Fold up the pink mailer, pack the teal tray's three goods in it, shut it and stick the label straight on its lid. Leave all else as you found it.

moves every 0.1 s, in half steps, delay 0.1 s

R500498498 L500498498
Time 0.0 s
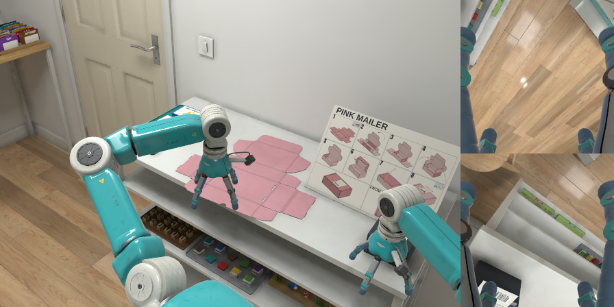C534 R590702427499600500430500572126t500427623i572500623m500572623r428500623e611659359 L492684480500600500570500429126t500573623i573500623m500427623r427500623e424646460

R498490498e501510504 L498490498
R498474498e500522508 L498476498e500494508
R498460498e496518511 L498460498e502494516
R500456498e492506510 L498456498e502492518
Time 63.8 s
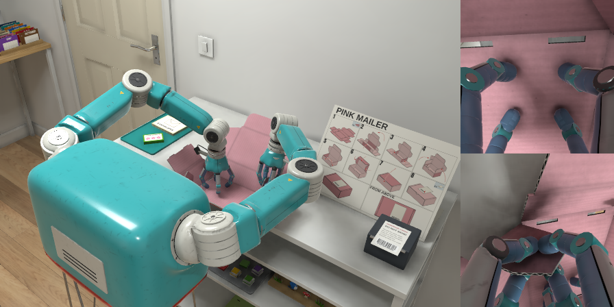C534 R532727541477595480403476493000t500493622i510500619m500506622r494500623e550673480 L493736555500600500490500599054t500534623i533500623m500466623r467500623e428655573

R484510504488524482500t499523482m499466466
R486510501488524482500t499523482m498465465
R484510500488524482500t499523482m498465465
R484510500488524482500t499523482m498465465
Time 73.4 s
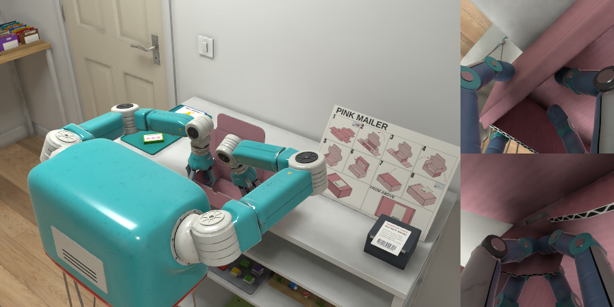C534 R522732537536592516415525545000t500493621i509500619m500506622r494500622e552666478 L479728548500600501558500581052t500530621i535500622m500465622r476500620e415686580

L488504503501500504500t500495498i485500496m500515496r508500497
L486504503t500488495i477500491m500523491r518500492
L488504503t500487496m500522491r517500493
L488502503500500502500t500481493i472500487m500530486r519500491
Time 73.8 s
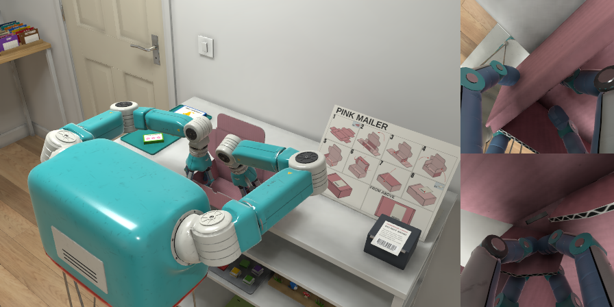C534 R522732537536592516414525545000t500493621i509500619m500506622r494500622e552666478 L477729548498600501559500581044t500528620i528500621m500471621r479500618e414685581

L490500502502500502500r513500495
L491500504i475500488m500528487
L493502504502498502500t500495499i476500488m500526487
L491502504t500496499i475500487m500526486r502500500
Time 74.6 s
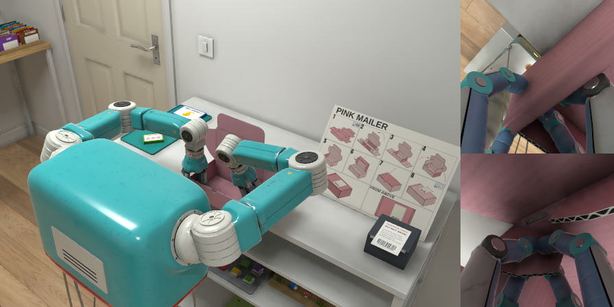C534 R522732537535592516414525545000t500493621i509500619m500506622r494500622e552666478 L474730547498600504559498581019t500513616i520500619m500481619r499500611e413685581

L487506499501498504500m500525485e497494503
L487506499e498490502
L487506499501498504500
L487506499501498504500
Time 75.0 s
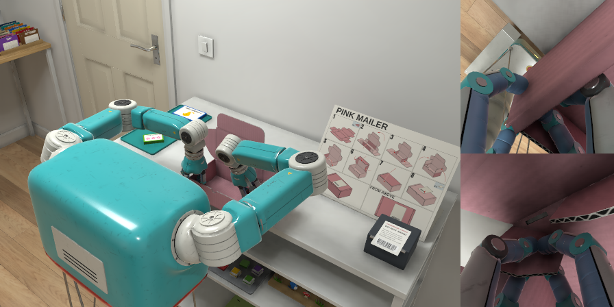C534 R522732537535592517414525545000t500493621i509500619m500506622r494500622e552666478 L474730547497600505559498581015t500512616i520500619m500485617r500500610e413683581

L487506497499498506500m500520487
L489506496
L489506498
hold
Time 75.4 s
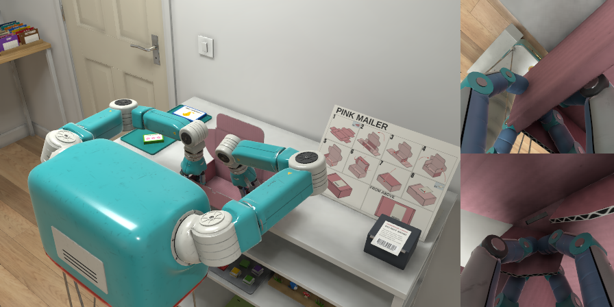C534 R521732537535592516414525545000t500493621i509500619m500506622r494500622e552666478 L473730546495600506559498581013t500512616i519500619m500486617r500500610e414683581

hold
R498516492
R498506492t500519487i479500485m500472477r529500477
R498504492t500507497i492500496m500489494r511500494
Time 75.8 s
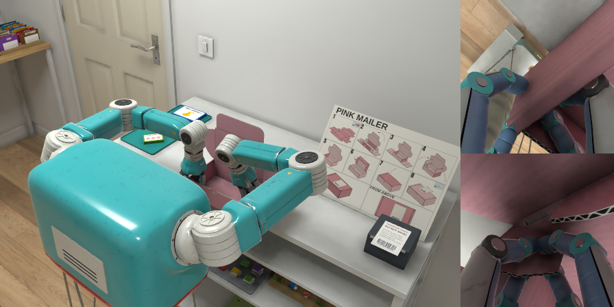C534 R521732536535592516414524545000t500493621i509500619m500506622r494500622e552666478 L473731546495600506559498581012t500511615i519500619m500486617r500500610e414683581

Rt500499500i501500500m500501500r499500500
Rt500498500i502500500m500502500r498500500
Rt500497499i503500499m500503499r497500499
Rt500497499i504500500m500503499r497500499
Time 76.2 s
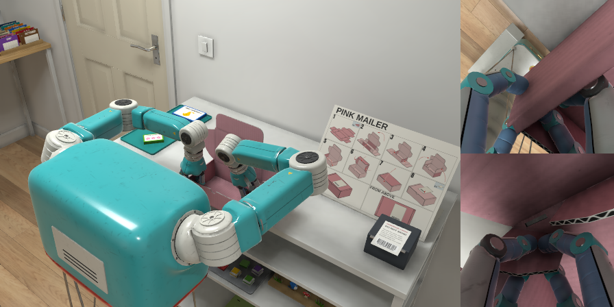C534 R521732536534593515414525545004t500490622i511500620m500508623r491500623e552666478 L473731546495600506559499581012t500511615i519500619m500486617r500500610e414683581

Rt500497500m500503500
Rt500499500i503500500r498500500 Lr501500500
Ri502500500
hold
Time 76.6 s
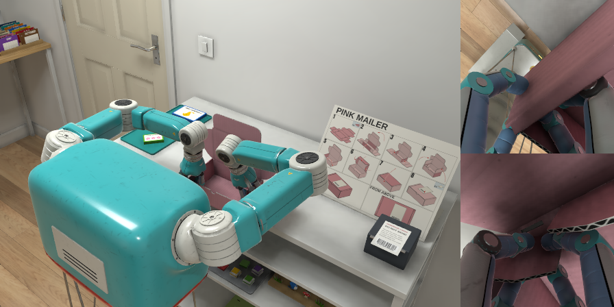C534 R521733536534593514414524545010t500487621i515500620m500511622r488500622e552667478 L472731546494600506559499581011t500510615i519500619m500486617r500500610e414683581

R496494499
R489474496
R482452494r501500500 Lm500517489
R479442490i499500500
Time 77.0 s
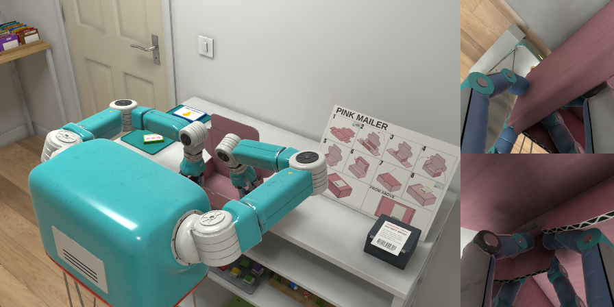C534 R520731535534593514414524545011t500487621i516500620m500511623r488500622e552665478 L472732546494600506558499581008t500510615i519500618m500489616r500500610e413684581

R474442494500498502500t500498502i503500504m500503501r498500501 Li476500485
R459450518503484512500t500497502i502500504r497500501
R444464542505468521500i500500502m500501500r499500500
R438470551506462525500i496500500r501500500 L500498498502500500500
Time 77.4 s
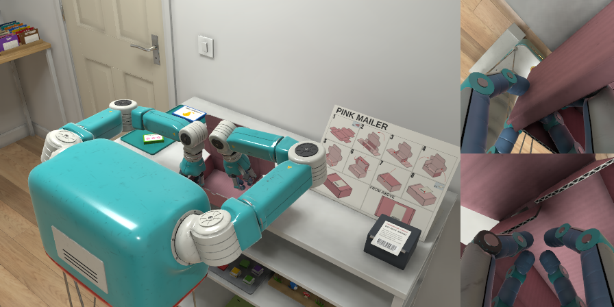C534 R514719536529594517411521540014t500485623i518500623m500513623r487500623e550660478 L472731546494600505558499581008t500510615i518500618m500489616r500500610e413684581

R437472555506460527500i495500500m500497500r503500500e487504513
R439480555508462527500i495500500
R445492554511464522500i495500500m500496500r503500500
R450504550513466520500t500502499i498500499m500498499r501500499
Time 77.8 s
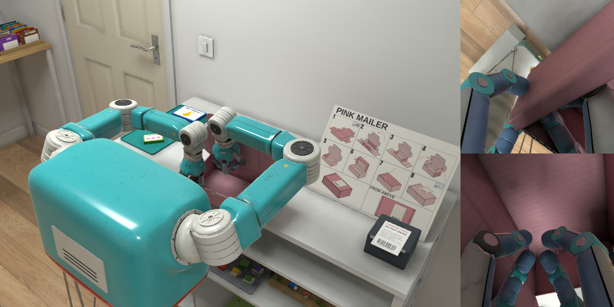C534 R499714548503596526401500513014t500484623i514500623m500512623r489500623e547661482 L472731546494600506558499581008t500510615i518500618m500489616r500500610e413683581

R456510549515470519500t500508496i491500495m500490494r509500495
R461512546514474517500t500516491i480500487m500479486r519500487
R466510539511478514500t500522486i471500477m500471476r528500477
R478506521506486509500t500518487i474500478m500471475r527500477
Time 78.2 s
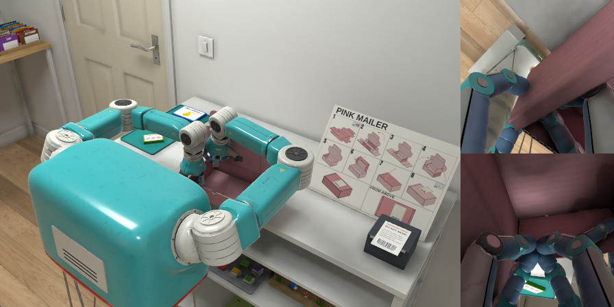C534 R489716560483592534402486489002t500491620i507500620m500507621r495500620e543668485 L472731546494600506558499582008t500510615i518500618m500489616r500500610e413683581

R491500506t500511493i482500487m500479484r519500486
Rt500504497i491500494m500488492r511500493
Rt500498501i500500499m500497498r501500499
Rt500496502i504500501m500501500r498500501
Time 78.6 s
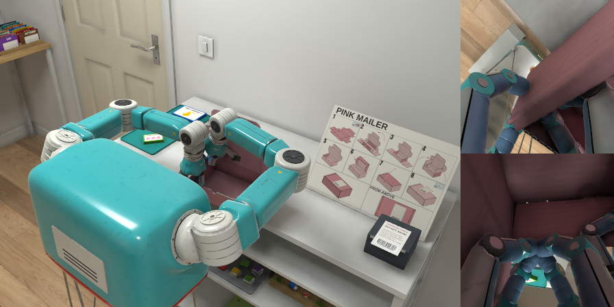C534 R486717563477590536403482482000t500493620i506500619m500507621r495500620e542671487 L472731546494600506558499582008t500510615i518500618m500489616r500500610e413683581

Ri503500501
Rr499500500
Rt500506496i490500494m500488492r510500493
Rt500516489i477500483m500475481r523500482
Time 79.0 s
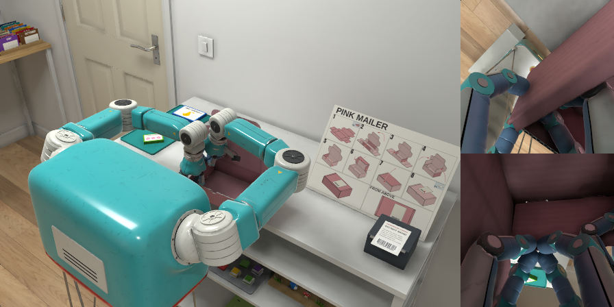C534 R486717563477590536403482482006t500490621i509500621m500509622r493500621e542671487 L472731546494600506558499582008t500510615i518500618m500489616r500500610e413683581

Rt500521484i471500475m500470472r529500473
Rt500513491i480500485m500478482r521500483
Rt500506496i489500493m500486491r512500492
Rt500499500i498500499m500495498r503500498
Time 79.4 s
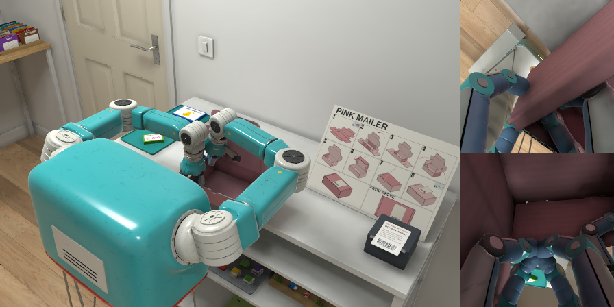C534 R486717563477590536403482482000t500493619i505500618m500506619r495500619e542671487 L472731546494600506558499582008t500510615i518500618m500489616r500500610e413683581

Rt500495502i505500502m500502501r496500502
Ri504500502m500502501
Rm500501500
Rt500501499i496500498m500495497r504500498
Rt500512493i481500488m500480486r519500487
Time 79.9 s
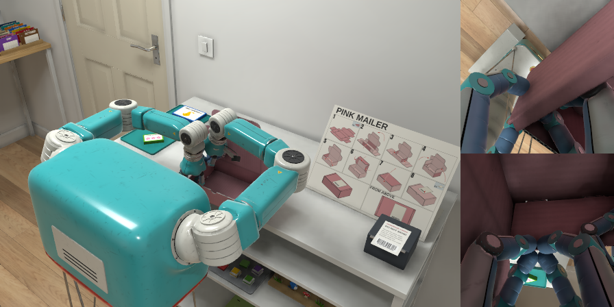C534 R485717563477590536403482482006t500490621i509500620m500509621r492500621e542671487 L472731546494600506558499582008t500510615i518500618m500489616r500500610e413683581

Rt500520485i471500475m500470473r529500474
Rt500516488i476500480m500475478r524500479
Rt500509494i485500489m500483487r516500488
Rt500502498i494500496m500492495r507500495
Rt500496502i503500502m500501501r498500501
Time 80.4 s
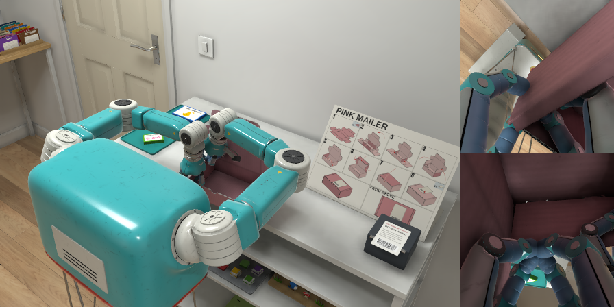C534 R486717563477590536403482482000t500493619i505500618m500506619r495500618e542671487 L472731546494600506558499582008t500510615i518500618m500489616r500500610e413683581

Rt500495502i505500502m500503501r496500502
Rm500502501
Rt500498500i501500500m500499499r499500500
Rt500509494i484500490m500483489r516500489
Rt500518487i472500478m500472477r528500477
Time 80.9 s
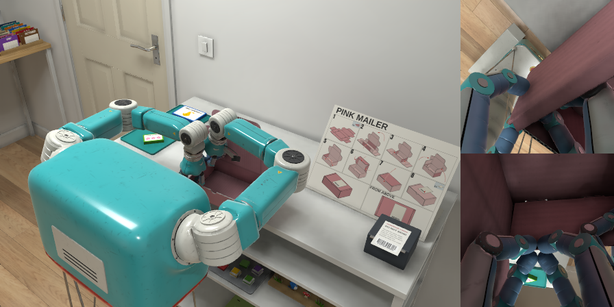C534 R485717563477590536403482482006t500490620i510500620m500509621r491500620e542671487 L472731546494600506558499582008t500510615i518500618m500489616r500500610e413683581

Rt500519486i473500476m500472475r528500475
Rt500511493i481500486m500480484r520500485
Rt500505497i490500493m500488492r511500493
Rt500498500i499500499m500497498r503500499
Rt500494502i505500502m500504502r496500502
Rt500495502r496500502
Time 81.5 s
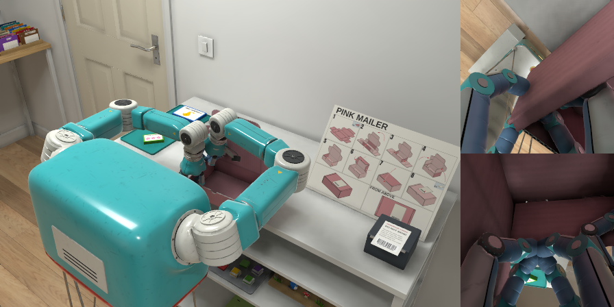C534 R486717563477590536403482482001t500492619i506500619m500507619r494500619e542671487 L472731546494600506558499582008t500510615i518500618m500489616r500500610e413683581

Rt500496502i503500502
Rt500504498i492500496m500490495r509500495
Rt500514491i478500484m500477483r523500483
Rt500521485i470500474m500470473r530500473
